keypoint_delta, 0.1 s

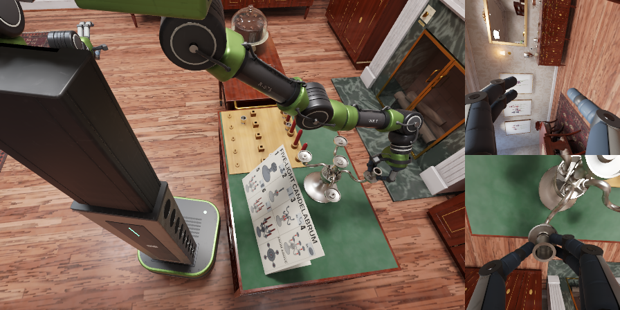R 573 797 427, -3 100 1, -28 -2 96, 23, tips 0 -21 144, 12 19 146, -12 21 147. L -559 585 926, -12 18 98, 2 98 -18, 80, tips 0 49 146, 12 -48 147, -12 -48 147. Base. Camera 1817, 2 85 53, 100 -2 0

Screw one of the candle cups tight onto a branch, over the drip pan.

R500499500522501507479500492t500500500i500499499m500500500 L500500500500504498499495500t500500500i500500500m500500500 B500500500
